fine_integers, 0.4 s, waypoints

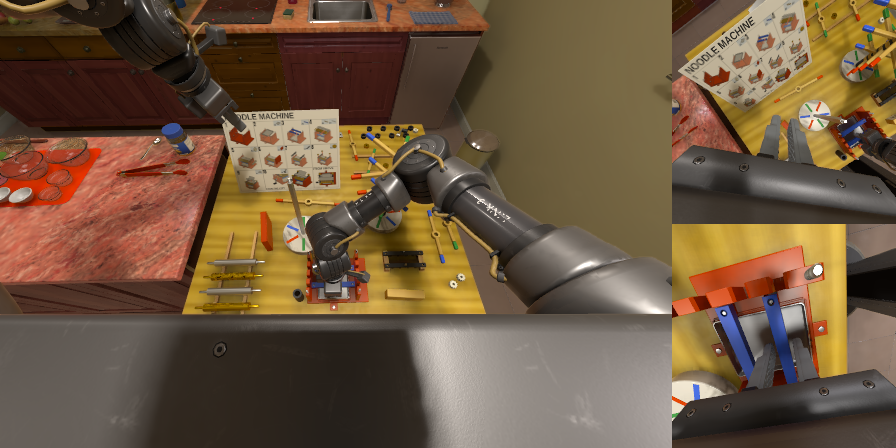R 303 9 49, 0 0 -100, -100 -3 0, 26. L 568 224 428, 35 -17 -92, -70 -70 -13, 12. Base. Head 0 60. Camera 117 1 753, 50 0 -87, 0 -100 0
30348,922,4919,22494,-21889,12,2580,56802,22402,42811,28055,-12133,6162,1210,0,0,0,-7,10485

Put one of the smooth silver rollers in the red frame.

30315,904,11935,22498,-21891,14,2580,56524,22598,42312,27985,-12320,6006,1210,-5,0,0,7,10480
